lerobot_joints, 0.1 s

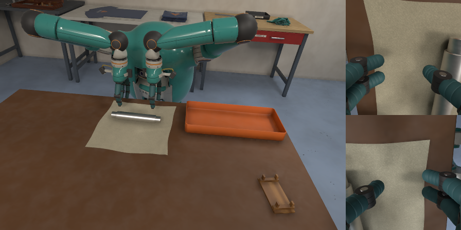R joints 139 64 -85 131 -68 81 95, 357 -85 38, 0 -1 -100, -100 0 0, 45, tips 0 -32 145, 12 30 147, -12 30 147. L joints 149 57 -94 123 -63 77 92, 372 51 53, 1 2 -100, 100 0 1, 46, tips 0 32 146, 12 -31 146, -12 -30 146. Torso joints 336. Base. Camera 1175 189 533, -83 -6 -56, -11 99 5
{"right_j1.pos": 138.9, "right_j2.pos": 63.5, "right_j3.pos": -84.9, "right_j4.pos": 130.6, "right_j5.pos": -68.1, "right_j6.pos": 81.0, "right_j7.pos": 94.9, "right_grip.pos": 36, "right_thumb_x.pos": 0.0, "right_thumb_y.pos": -32.0, "right_thumb_z.pos": 145.5, "right_index_x.pos": 11.5, "right_index_y.pos": 30.5, "right_index_z.pos": 146.7, "right_middle_x.pos": -11.5, "right_middle_y.pos": 30.5, "right_middle_z.pos": 146.7, "left_j1.pos": 148.9, "left_j2.pos": 56.7, "left_j3.pos": -93.8, "left_j4.pos": 123.1, "left_j5.pos": -63.5, "left_j6.pos": 76.5, "left_j7.pos": 91.6, "left_grip.pos": 36, "left_thumb_x.pos": 0.0, "left_thumb_y.pos": 32.4, "left_thumb_z.pos": 145.7, "left_index_x.pos": 11.5, "left_index_y.pos": -30.9, "left_index_z.pos": 146.4, "left_middle_x.pos": -11.5, "left_middle_y.pos": -30.5, "left_middle_z.pos": 146.4, "t1.pos": 336.0, "forward.pos": 0.0, "left.pos": 0.0, "turn_left.pos": 0.0}

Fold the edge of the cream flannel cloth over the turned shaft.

{"right_j1.pos": 138.6, "right_j2.pos": 60.8, "right_j3.pos": -85.0, "right_j4.pos": 129.0, "right_j5.pos": -68.9, "right_j6.pos": 80.5, "right_j7.pos": 96.0, "right_grip.pos": 36, "right_thumb_x.pos": 0.0, "right_thumb_y.pos": -31.6, "right_thumb_z.pos": 145.8, "right_index_x.pos": 11.5, "right_index_y.pos": 30.9, "right_index_z.pos": 146.8, "right_middle_x.pos": -11.5, "right_middle_y.pos": 30.9, "right_middle_z.pos": 146.8, "left_j1.pos": 147.3, "left_j2.pos": 58.6, "left_j3.pos": -94.4, "left_j4.pos": 127.8, "left_j5.pos": -65.9, "left_j6.pos": 73.6, "left_j7.pos": 93.9, "left_grip.pos": 36, "left_thumb_x.pos": 0.0, "left_thumb_y.pos": 32.4, "left_thumb_z.pos": 145.8, "left_index_x.pos": 11.5, "left_index_y.pos": -31.0, "left_index_z.pos": 146.3, "left_middle_x.pos": -11.5, "left_middle_y.pos": -30.3, "left_middle_z.pos": 146.3, "t1.pos": 336.0, "forward.pos": 0.2, "left.pos": 0.1, "turn_left.pos": 0.0}
